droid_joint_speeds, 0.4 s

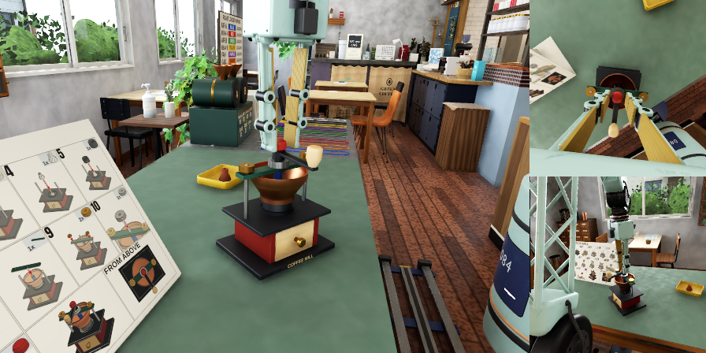R joints -4 19 126 0 35 47, 590 40 231, 0 0 -100, -69 -73 0, 38. Torso joints 145. Camera 503 674 380, 17 -93 -34, -98 -19 2

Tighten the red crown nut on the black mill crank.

[0.00, 0.00, 0.00, 0.01, 0.00, -1.58, 0.78, 0.000]
